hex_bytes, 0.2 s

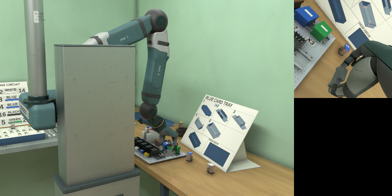R 106 489 1268, 3 100 -4, 87 0 50, 27, tips 15 17 124, 15 74 125, 6 45 63. Base. Camera 556, 0 19 98, 100 -2 0

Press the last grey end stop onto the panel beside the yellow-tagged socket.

800800800800800800DF3800800800800800800800800800800800800
